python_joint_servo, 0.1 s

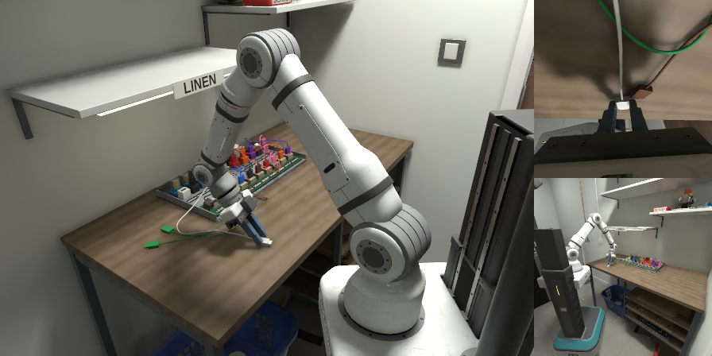R joints 43 39 112 -14 63 169, 304 -292 24, -54 20 -82, -36 -93 1, 21. Torso joints 471. Base. Camera 268 553 651, 1 -88 -47, -100 1 -4
arm.servo_j([0.748, 0.674, 1.948, -0.244, 1.107, 2.941])
arm.gripper.move(0.021)
torso.move(0.471)
base.move(0.000, 0.000, 0.000)

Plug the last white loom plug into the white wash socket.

arm.servo_j([0.785, 0.580, 1.969, -0.194, 1.092, 2.891])
arm.gripper.move(0.000)
